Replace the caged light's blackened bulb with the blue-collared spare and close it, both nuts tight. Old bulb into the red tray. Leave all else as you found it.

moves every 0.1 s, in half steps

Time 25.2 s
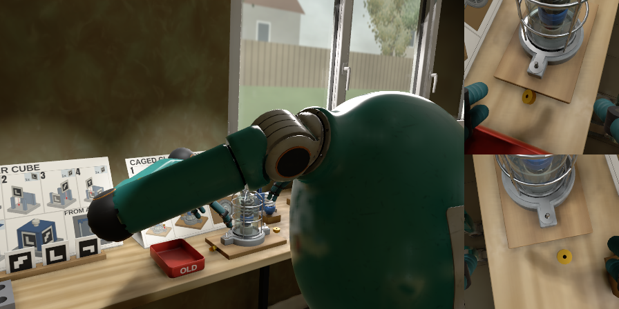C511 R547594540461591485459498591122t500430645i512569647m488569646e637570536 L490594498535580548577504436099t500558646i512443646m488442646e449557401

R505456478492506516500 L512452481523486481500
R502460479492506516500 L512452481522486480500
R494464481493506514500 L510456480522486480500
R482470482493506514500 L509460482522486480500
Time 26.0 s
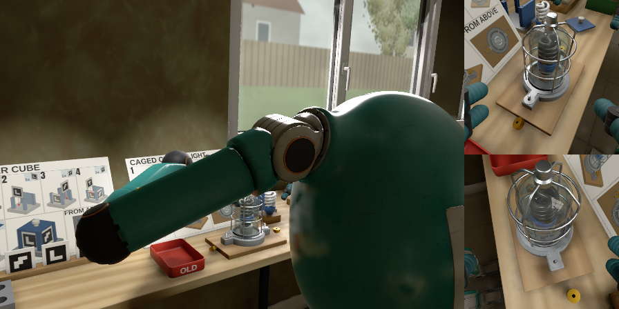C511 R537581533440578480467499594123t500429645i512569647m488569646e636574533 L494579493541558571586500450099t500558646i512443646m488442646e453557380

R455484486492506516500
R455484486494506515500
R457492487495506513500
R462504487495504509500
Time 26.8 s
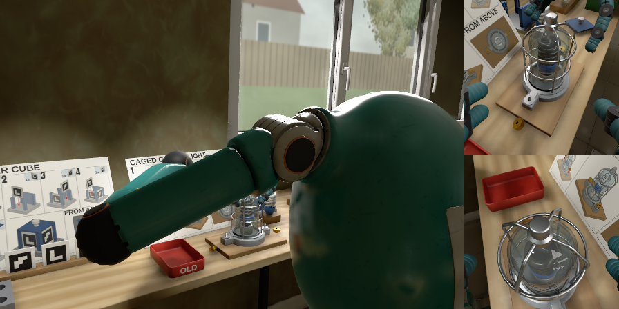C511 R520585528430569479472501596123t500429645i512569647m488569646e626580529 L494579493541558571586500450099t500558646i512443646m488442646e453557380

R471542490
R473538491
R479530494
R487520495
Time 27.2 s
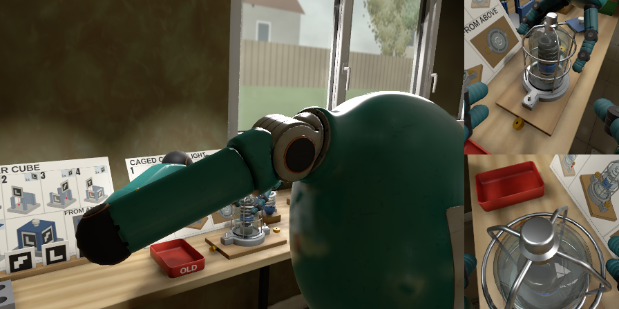C511 R515592526430569479472500596123t500429645i512569647m488569646e623583526 L494579493541558571586500450099t500558646i512443646m488442646e453557380

R493510496
R498504499
hold
hold
R496496503501502503500t500510500i500491500m500491500
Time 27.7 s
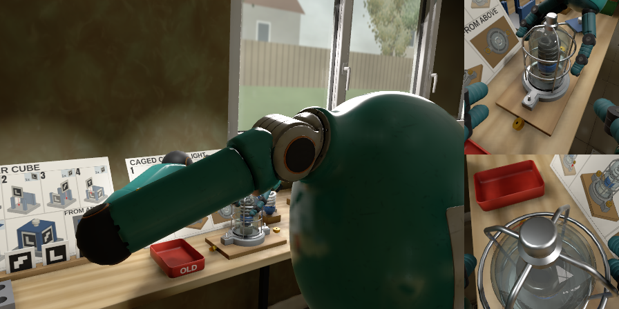C511 R514593526430569479472500596123t500429645i512569647m488569646e622583525 L494579493541558571586500450099t500558646i512443646m488442646e453557380

R494494504t500513500i500488500m500487500
R495496502499502502500t500512500i500488500m500488500
R498498499t500507500i500489500m500488500
Rt500501500i500488500m500488500
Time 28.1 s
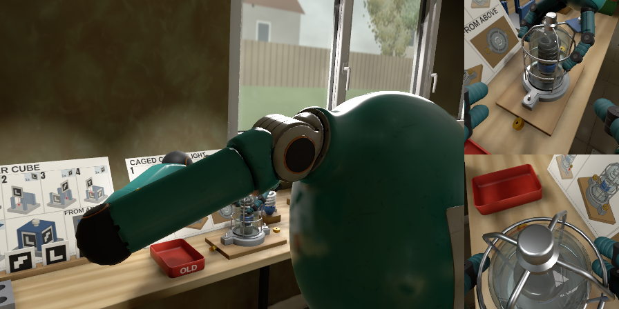C511 R513592526429568480473500596095t500442646i512555647m488554647e622584525 L494579493541558571586500450099t500558646i512443646m488442646e453557380

Rt500494500i500499500m500499500
Rt500500502i500498501m500499501
Rt500509502i500496501m500497501
R500496500t500512502i500491501m500493501
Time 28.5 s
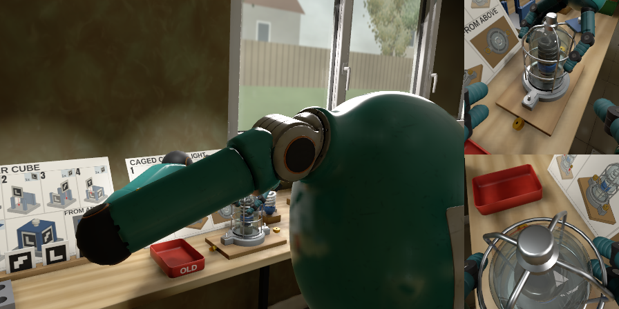C511 R514592526429568480473500596094t500441647i512555647m488550647e622584525 L494579493541558571586500450099t500558646i512443646m488442646e453557380

R500490500t500511501i500485500m500488500
R499478502t500513500i500483500
R499462502t500513500i500482500
R500444500t500514500i500484500m500494500e482482518
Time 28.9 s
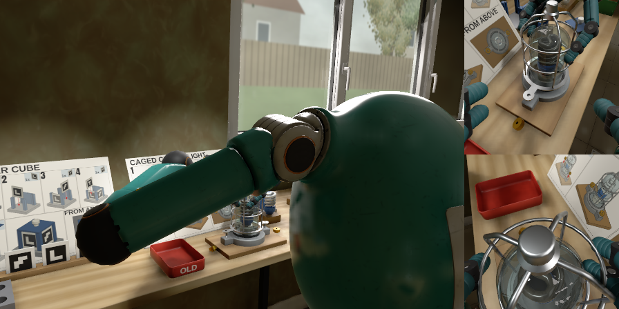C511 R513586526429568480473500596090t500442646i512553647m488545647e621582527 L494579493541558571586500450099t500558646i512443646m488442646e453557380

R500428500e475476523
R500414500e471464530
R500404500e467454535
R499402502e465450534
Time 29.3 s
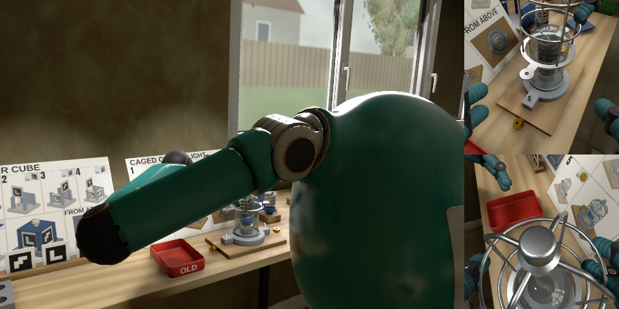C511 R514570526429568480473500596090t500442646i512553647m488546647e615575533 L494579493541558571586500450099t500558646i512443646m488442646e453557380

R504408502e470450532
R519422507e488458528
R538442517e511470522
R562468527500502500500e542488515
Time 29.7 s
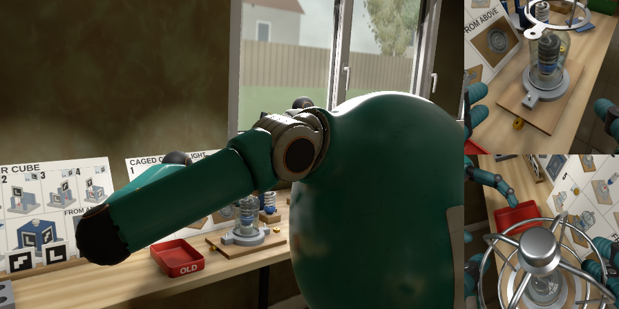C511 R519552529429568481474500596090t500442646i512553647m488546647e613566539 L494579493541557571586500450099t500558646i512443646m488442646e453557380

R583488536500504500500e569502506
R594504541500504500500e584512498
R595510542500504500500e588514491
R590524539e586520481
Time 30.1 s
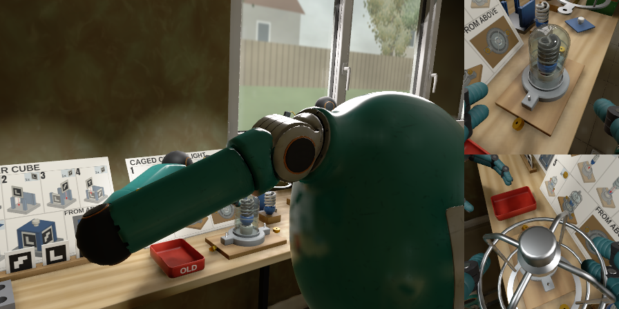C511 R539553537428568483477500597090t500442646i512553647m488546647e630568538 L494579493541557571586500450099t500558646i512443646m488442646e453557380

R583538536500502500500 L500500500
R572558530500504500500 L505504507
R563576526 L512508515
R557584525500504500500 L525514531500498500500
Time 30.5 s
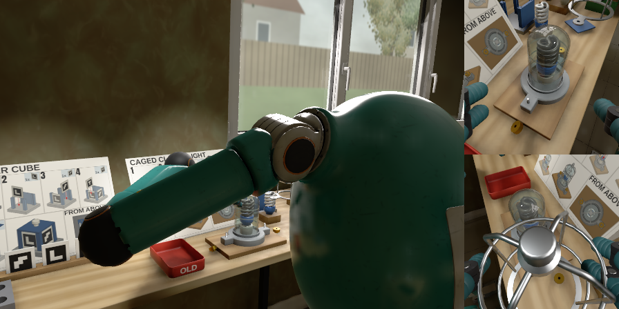C511 R554567543428568484479500598090t500442646i512553647m488546647e647574530 L496580495541558571586500450099t500558646i512443646m488442646e453559382

R555588524501506498500e558538440 L534522544498496499500
R548588520e546536441 L541528552498494499500
R537586515498502499500 L543530556500494500500
R522582509500502500500 L542528555
